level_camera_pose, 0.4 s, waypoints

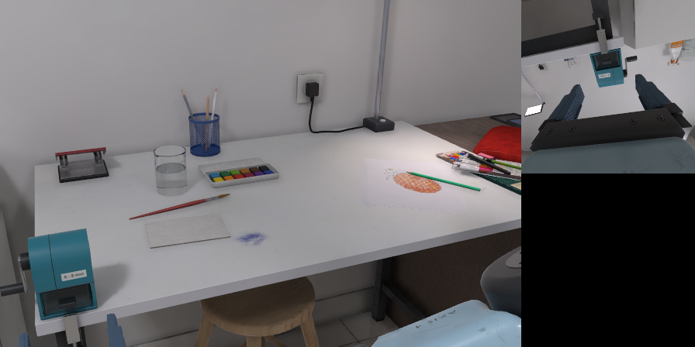R -238 449 536, -37 -1 93, -93 0 -37, 93. Camera 495, 0 38 92, 100 0 0
R440612384463499593407500463093

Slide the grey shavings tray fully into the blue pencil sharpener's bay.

R441612383463499593407500463094
